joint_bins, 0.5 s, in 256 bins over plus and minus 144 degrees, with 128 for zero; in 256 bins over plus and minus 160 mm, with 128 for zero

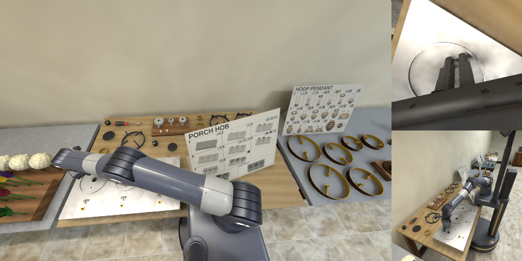R joints -72 80 25 -5 65 29, 303 668 76, 14 14 -98, 70 -71 0, 10. Torso joints 581. Base. Camera 14 150 777, 59 -5 -81, -9 -100 0

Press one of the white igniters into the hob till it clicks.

128 128 128 128 128 128 47 129 128 128 128
